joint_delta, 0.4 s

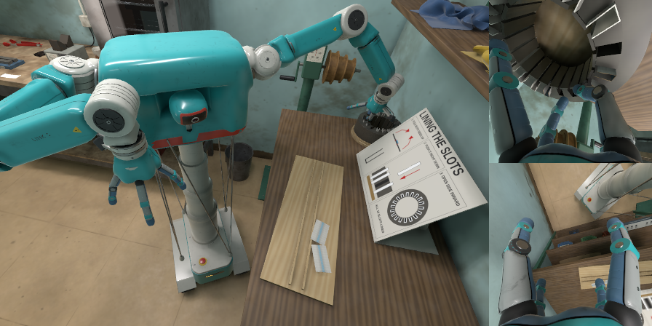R joints 84 43 -53 107 97 -107 -8, 402 -124 1184, 0 0 -100, 0 100 0, 126, tips 0 -73 123, 72 0 123, 0 72 123, -72 0 123. L joints 37 115 -100 79 -73 51 -70, 60 818 1000, -36 25 -90, 68 -59 -44, 14, tips 0 14 123, 96 0 108, 0 -14 124, -97 0 108. Torso joints 558. Base. Camera 767 -35 1605, -66 24 -71, 31 95 3

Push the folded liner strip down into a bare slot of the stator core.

Rt500500500i500500500m500500500r500500500 L503501508506491508510499t500500500i500500500m500500500r500500500 B500500500
